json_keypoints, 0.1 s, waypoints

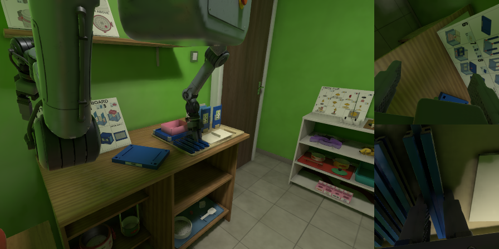R 247 -550 21, -26 8 -96, -29 -96 0, 22. L 524 128 333, 49 -11 -86, 47 -80 37, 94. Base. Camera -233 418 500, 47 -82 -33, -86 -51 2
{"right": {"points": [277.8, -559.9, 136.7, 252.6, -530.0, 21.3, 240.5, -569.7, 21.2]}, "left": {"points": [464.4, 140.6, 436.2, 550.8, 82.2, 353.9, 496.6, 173.2, 311.5]}, "base": [0.0, 0.0, 0.000]}

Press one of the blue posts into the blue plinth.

{"right": {"points": [277.7, -558.9, 137.5, 249.0, -539.9, 22.1, 243.3, -559.4, 22.1]}, "left": {"points": [465.4, 140.2, 436.5, 550.4, 81.1, 353.3, 496.8, 172.6, 311.6]}}
